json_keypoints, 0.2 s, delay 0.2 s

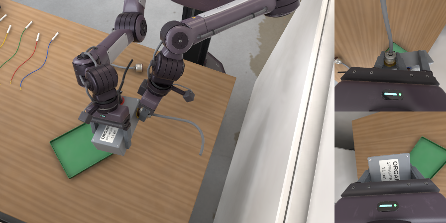R 731 -103 162, 41 21 -89, -3 -97 -24, 90. L 624 -37 178, 25 -22 -95, 96 -10 27, 31. Camera 1028 103 1053, -44 -8 -90, -28 96 5
{"right": {"points": [681.5, -127.7, 268.6, 732.4, -49.4, 175.2, 728.9, -156.4, 148.7]}, "left": {"points": [594.9, -11.2, 291.2, 648.6, -39.4, 184.6, 600.2, -34.6, 170.9]}}

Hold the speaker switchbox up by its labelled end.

{"right": {"points": [680.9, -122.8, 270.2, 732.2, -50.1, 175.5, 726.8, -146.7, 151.0]}, "left": {"points": [595.5, -2.2, 294.4, 634.2, -30.8, 184.0, 615.0, -28.6, 178.5]}}
